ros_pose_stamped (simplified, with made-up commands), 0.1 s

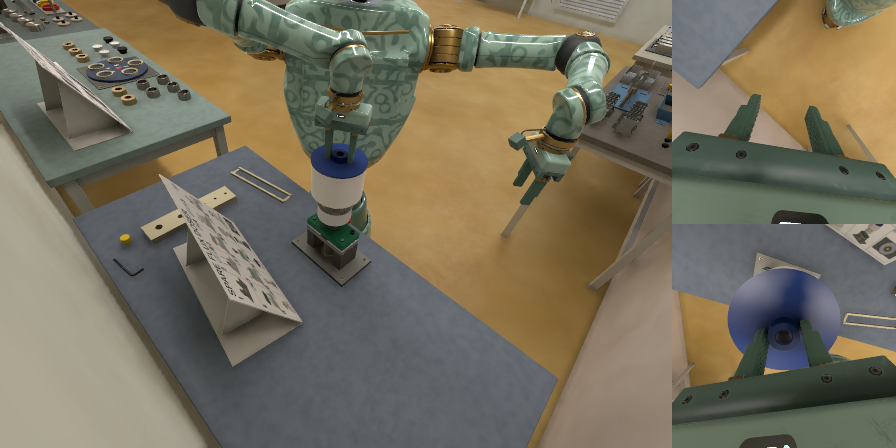R 378 -36 362, 0 1 -100, -26 -96 -1, 40. L 430 396 326, 0 0 -100, -99 14 0, 56. Base. Camera 1004 -83 792, -69 6 -73, 1 100 7
right_pose: {position: {x: 0.3784, y: -0.0362, z: 0.3621}, orientation: {x: -0.991, y: 0.132, z: -0.002, w: 0.003}}
right_gripper: {position: 0.0403}
left_pose: {position: {x: 0.4305, y: 0.3959, z: 0.3258}, orientation: {x: 0.656, y: -0.755, z: 0.000, w: 0.002}}
left_gripper: {position: 0.0561}
base: {forward: 0.0000, left: 0.0000, turn_left: 0.000}

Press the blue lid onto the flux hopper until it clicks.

right_pose: {position: {x: 0.3781, y: -0.0361, z: 0.3626}, orientation: {x: -0.991, y: 0.132, z: 0.002, w: 0.002}}
right_gripper: {position: 0.0500}
left_pose: {position: {x: 0.4304, y: 0.3959, z: 0.3256}, orientation: {x: 0.656, y: -0.755, z: 0.000, w: 0.002}}
base: {forward: 0.0001, left: 0.0000, turn_left: 0.000}
